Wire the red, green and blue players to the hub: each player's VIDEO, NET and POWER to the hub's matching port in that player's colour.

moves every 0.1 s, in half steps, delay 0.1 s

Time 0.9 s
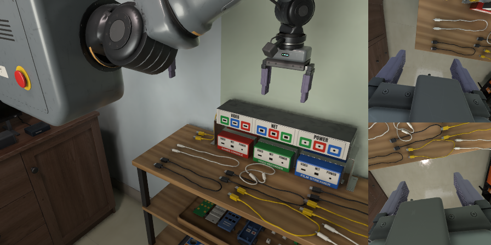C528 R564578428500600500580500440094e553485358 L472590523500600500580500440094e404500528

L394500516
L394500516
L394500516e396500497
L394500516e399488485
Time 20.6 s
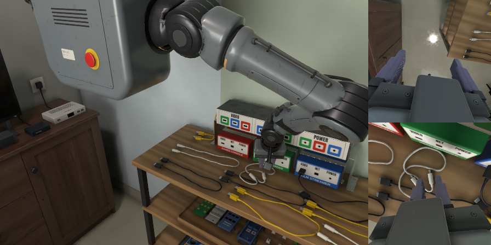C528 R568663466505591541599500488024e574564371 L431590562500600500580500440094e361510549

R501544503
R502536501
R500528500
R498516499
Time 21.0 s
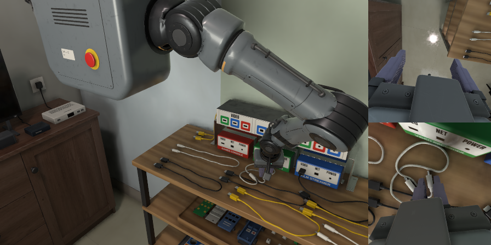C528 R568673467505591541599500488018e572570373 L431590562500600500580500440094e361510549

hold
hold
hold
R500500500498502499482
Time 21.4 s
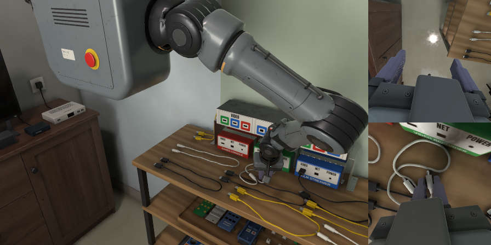C528 R568675467505591541599500488018e571571374 L431590562500600500580500440094e361510549

hold
R499500502500500500500
hold
R502500496
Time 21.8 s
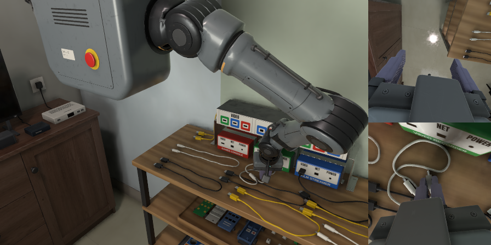C528 R568675467505591540599500487010e571571374 L431590562500600500580500440094e361510549

R497492481
R495480467
R499454473
R503434488500504500500
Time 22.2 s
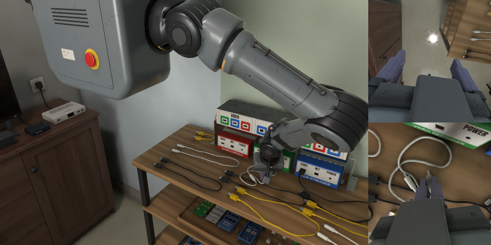C528 R567672462505591540599500487010e572568371 L431590562500600500580500440094e361510549

R513444501500516500500
R521466507500528500500
R526486512500534500500
R527496512500536500500
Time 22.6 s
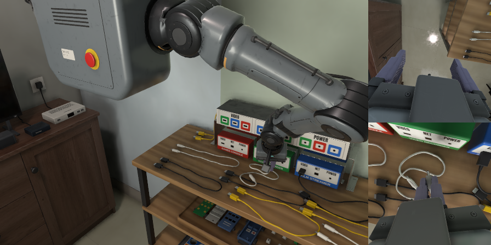C528 R570662463511591539596500473010e574561368 L431590562500600500580500440094e361510549

R528500511500536500500
R528502511501534498500
R528510515501532498500e499520522
R530518520500528500500e497528527
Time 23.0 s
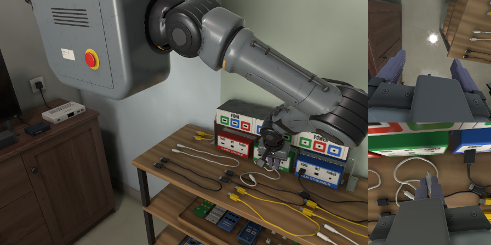C528 R577662465521591535586500449010e573565370 L431590562500600500580500440094e361510549

R529524524500516500500e495530526
R521526522500506500500
R509516513
hold
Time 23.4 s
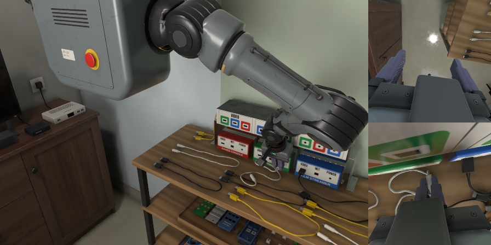C528 R582667470525591532580500440010e572571376 L431590562500600500580500440094e361510549

hold
hold
hold
R506500507
R510500511
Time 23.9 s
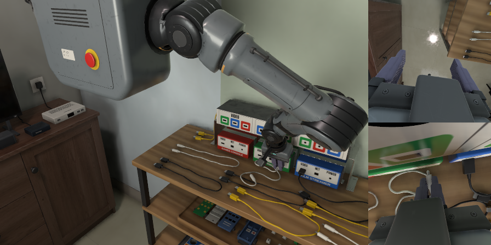C528 R582667470525591533580500440010e572571376 L431590562500600500580500440094e361510549

R511498514502500501500
R509496513503500499500
R511496514503500497500
R513494519
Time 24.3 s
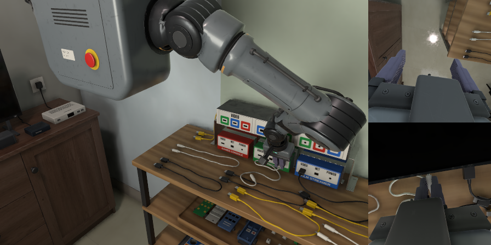C528 R584667472525591533580500440010e572572378 L431590562500600500580500440094e361510549

R517492521506500496500
R520490524
R523488528507502494500
R525488531
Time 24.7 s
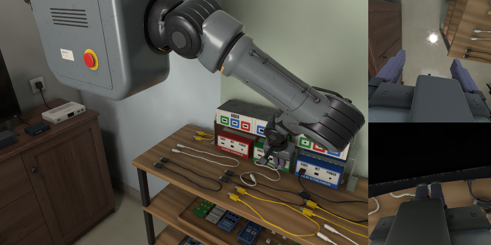C528 R584667473525591534580500441010e572573379 L431591561500600500580500440094e361510549

R523488528509502495500
R521488527
R516490518505502498500
R510494511503502499500
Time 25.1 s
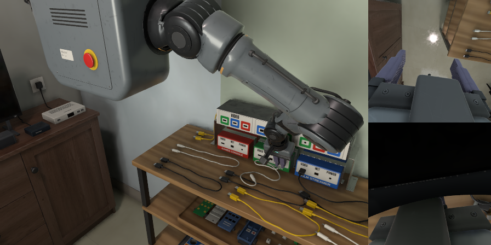C528 R585667473525591534580500440010e572573379 L430591561500600500580500440094e361510549

R505498504500500500500
R499500497500500500500
R499500497500500500500
hold
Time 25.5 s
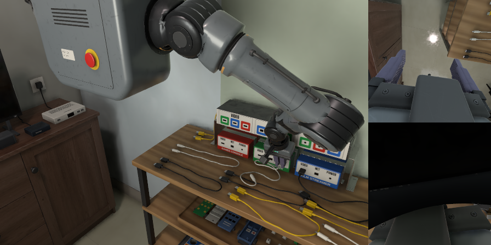C528 R585667474525591533580500440010e572573379 L431590562500600500580500440094e361510549

hold
R499502497499500502511
hold
hold
hold
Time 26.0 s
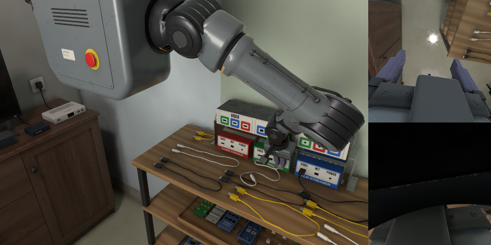C528 R585667473524591533580501440017e572573379 L431590562500600500580500440094e361510549

R494486495
R485462484
R475454478501492498503
R464464477501478498500
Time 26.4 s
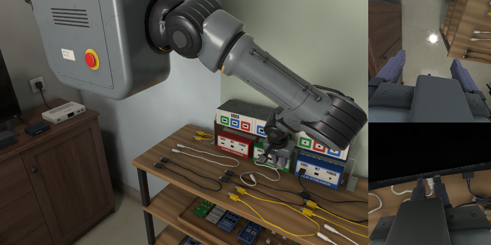C528 R583664472524591533580501440021e573570377 L431590562500600500580500440094e361510549

R457480483500468500500
R458496490499464502500
R460504495500462500500
R461506498500462500500
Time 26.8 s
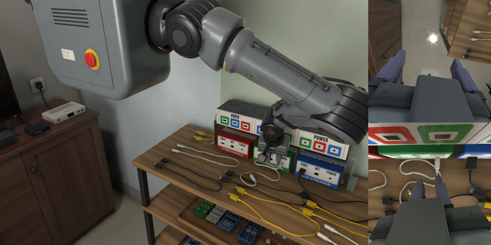C528 R575659468517591537591500458024e574564371 L431590562500600500580500440094e361510549

R460508495500462500500
R460508495500462500500
R460506495500462500500
R460506495500462500500
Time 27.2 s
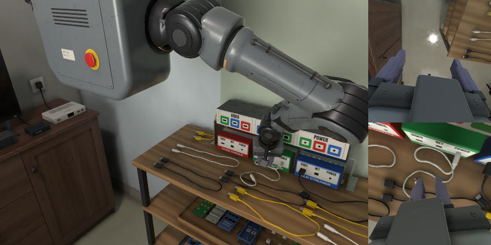C528 R566660467506591541599500486024e574563370 L431590562500600500580500440094e361510549

R467506496500468500500
R473504497500476500500
R484502497500484500500
hold
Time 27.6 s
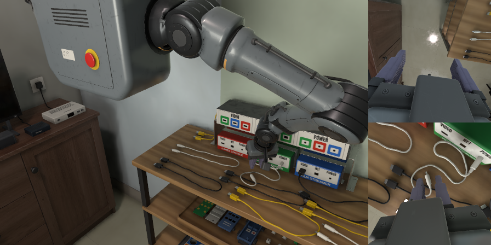C528 R559661466496591541599500510024e574563371 L431590562500600500580500440094e361510549

hold
R500500500
hold
R498512499499498502494
R498534499499496502500
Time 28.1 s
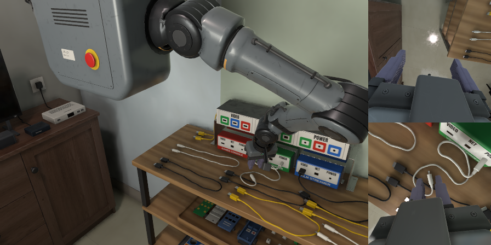C528 R558662466495591541599500513024e574563371 L431590562500600500580500440094e361510549

R496546500500494500500e493522515
R496546500
R502538501500498500500
R503530499500498500497
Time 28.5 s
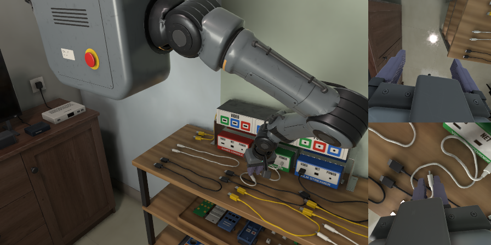C528 R557670466493591540599500517018e573568373 L431590562500600500580500440094e361510549

R506518501
R514506502
R518502504
R513506501
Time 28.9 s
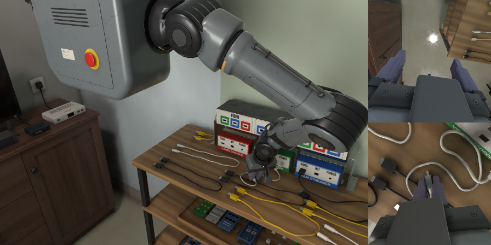C528 R558674466492591540598500518015e572570374 L431590562500600500580500440094e361510549

R504506502
R500504500
hold
hold
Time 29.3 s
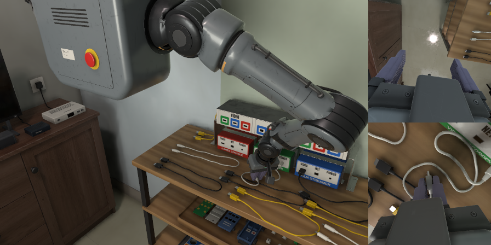C528 R560675466493591540598500518015e572570375 L431590562500600500580500440094e361510549

hold
hold
R500500500500500500485
hold
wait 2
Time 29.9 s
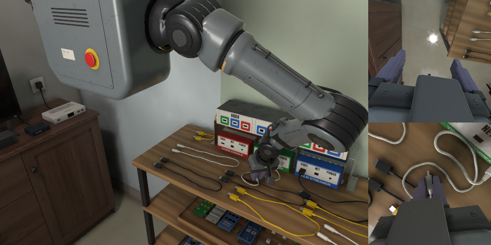C528 R560675466493591540598500518015e572570375 L431590562500600500580500440094e361510549

hold
hold
R500496500
R500476500
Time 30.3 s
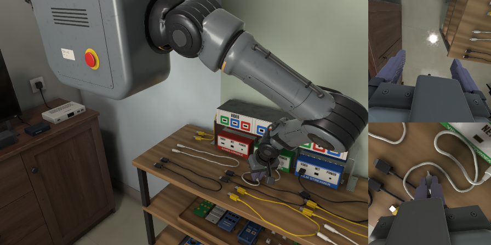C528 R560675466493591540598500518010e572570375 L431590562500600500580500440094e361510549

R503452499500502500500
R512432499500508500500
R520424496500514500500
R533434491500522500500
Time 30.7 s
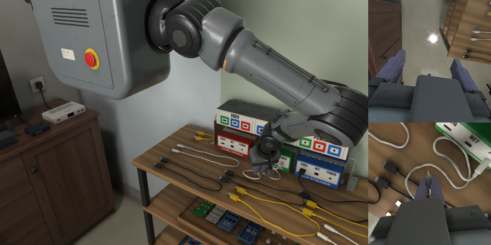C528 R561666466494591540599500515010e574565372 L431590562500600500580500440094e361510549

R543448487499530502500
R546456486499534502500
R546458486500534500500
R546460486500534500500
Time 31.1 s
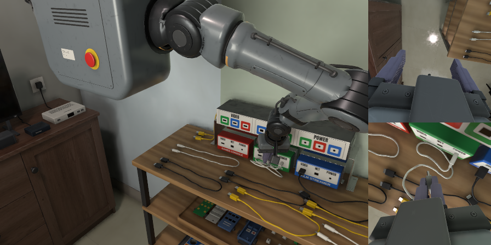C528 R570653463502592540600501494010e576555368 L431590562500600500580500440094e361510549

R547462484500534500500
R549460485501534498500
R547460484500534500500
R546460486500534500500
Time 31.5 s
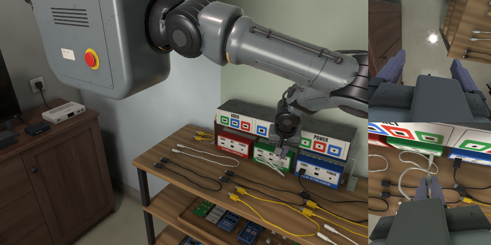C528 R580645460513591539595500468010e578547365 L431590562500600500580500440094e361510549

R548462486500532500500
R548472491498530499500
R546486501498526499500
R535506514500516500500
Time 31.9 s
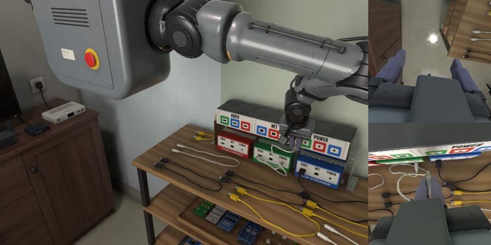C528 R590637457522591534584500446010e578542364 L431590562500600500580500440094e361510549

R522518519
R510516511500502500500
hold
hold
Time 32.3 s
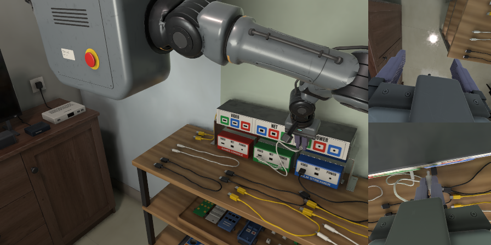C528 R596639460524592532580500440010e579547367 L431590562500600500580500440094e361510549

hold
R504500506
R509500513501500498500
R510498516
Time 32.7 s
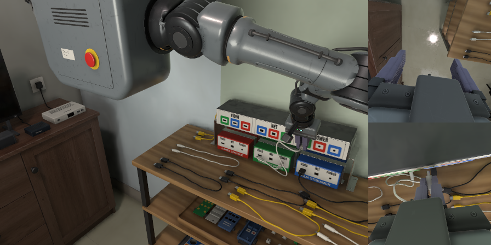C528 R597639460524591532580500440010e579548367 L431590562500600500580500440094e361510549

R509496513503498499500
R511494514503500497500
R514492517504500495500
R516492523
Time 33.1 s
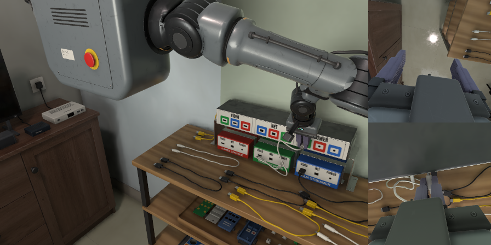C528 R598639462525591533580500440010e579550368 L431590562500600500580500440094e361510549

R519490526506500496500
R522488530509502495500
R524486530
hold
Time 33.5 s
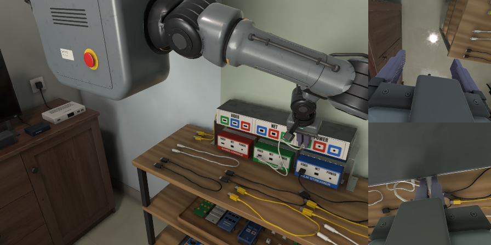C528 R599639463525591533580500440010e579551369 L431591561500600500580500440094e361510549

hold
R515490520506500496500
R509494513505500498500
R504496506503500499500
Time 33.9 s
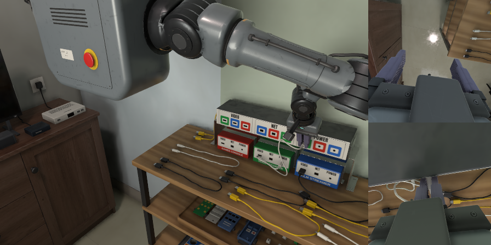C528 R599639463524591532580500440010e579551370 L431591561500600500580500440094e361510549

R500500500500500500500
R498500499
hold
hold
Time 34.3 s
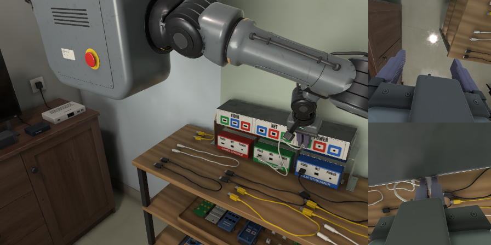C528 R599639463525591533580500440010e579551369 L431590562500600500580500440094e361510549

hold
hold
R498500499500500500511
hold
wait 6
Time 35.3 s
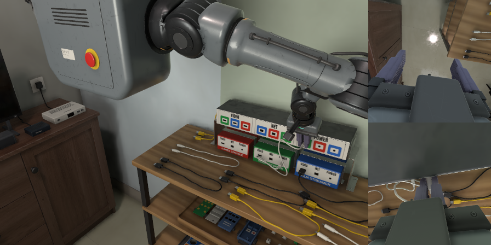C528 R598639463525591533580500440017e579551369 L431590562500600500580500440094e361510549

R496488494
R488468483
R475456473500492500506
R460458467500482500500
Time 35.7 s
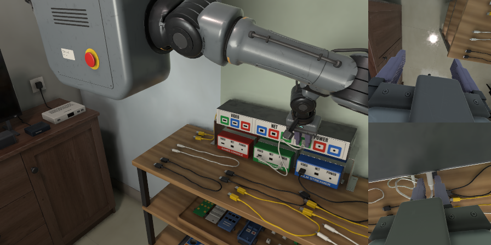C528 R597636461525591533580500440021e579547367 L431590562500600500580500440094e361510549

R448472465500474500500
R444488468500468500500
R444500473500466500500
R444502473500464500500
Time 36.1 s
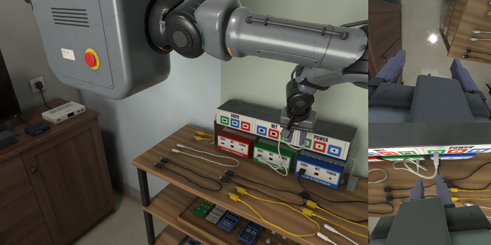C528 R587629454519591537590499456027e578533361 L431590562500600500580500440094e361510549

R443502475500464500500
R442502472499464502500
R444504473501466503500
R448508474502466501500
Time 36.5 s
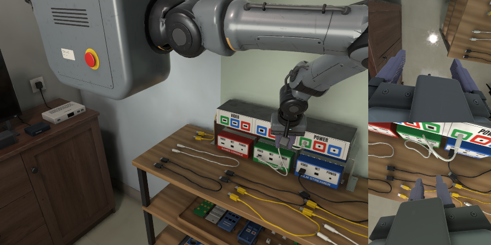C528 R574630448508591540598499482027e576524358 L431590562500600500580500440094e361510549

R449512477500464500500
R449516481500464500500
R453524483500466500500
R456530487500466500500
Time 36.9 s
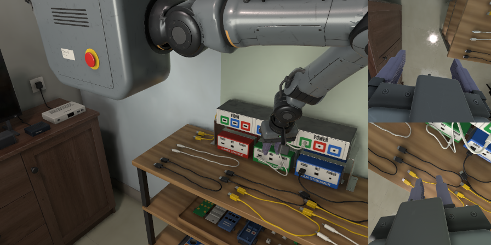C528 R563633443497591541600500508027e576520357 L431590562500600500580500440094e361510549

R457536489500464500500
R459542493500464500500
R461546493500466500500
R463550494500466500500
